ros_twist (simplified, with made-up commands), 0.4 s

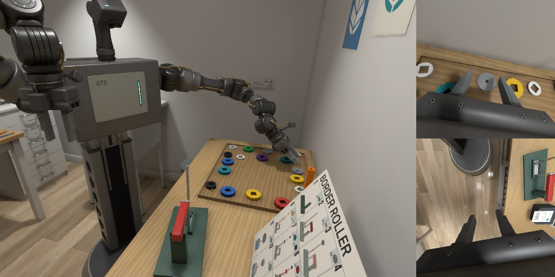R 360 -260 1153, 0 0 -100, 74 67 0, 45. L 604 559 889, 64 34 -69, 47 -89 0, 58. Camera 992 -359 1377, -66 63 -40, 69 73 1

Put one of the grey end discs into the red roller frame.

right_twist: {linear: {x: 0.000, y: 0.000, z: 0.000}, angular: {x: 0.00, y: 0.00, z: 0.00}}
right_gripper: {position: 0.045}
left_twist: {linear: {x: 0.031, y: -0.008, z: -0.042}, angular: {x: 0.00, y: 0.00, z: 0.00}}
left_gripper: {position: 0.058}
